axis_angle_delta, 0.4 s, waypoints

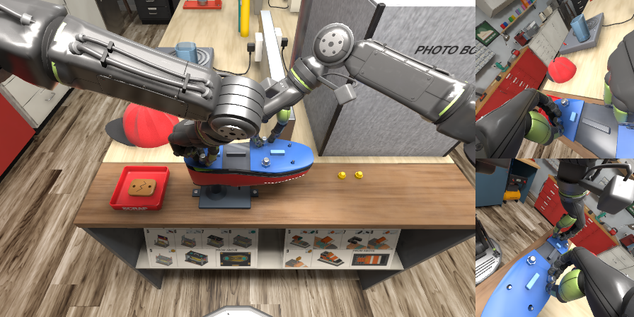R 477 -62 1006, -1 4 -100, -18 98 4, 14, tips 15 31 125, 24 61 126, 7 60 127, -10 40 66, -21 39 60. L 424 74 1006, 1 3 -100, -66 -75 -3, 14, tips 15 -31 125, 24 -61 125, 6 -59 126, -10 -40 66, -21 -39 59. Base. Head 0 50. Camera 100 -1 1386, 64 0 -77, 0 -100 0

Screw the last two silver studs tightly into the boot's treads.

right position: -0.1 -0.1 -0.2; rotation: 0.00 0.02 -1.00 12.7; gripper: 0.0; thumb: 0.3 1.9 -0.6; index: -0.2 -1.1 -0.4; middle: -0.1 -0.9 -0.5; ring: 0.0 0.0 -0.5; little: 0.1 0.0 -0.5
left position: 0.0 0.0 -0.1; rotation: -0.04 0.01 -1.00 12.8; gripper: 0.0; thumb: 0.1 -1.7 -0.6; index: -0.1 0.7 -0.2; middle: -0.1 0.7 -0.4; ring: 0.0 0.0 -0.3; little: 0.1 -0.1 -0.3
base: 0.0 0.0 0.0
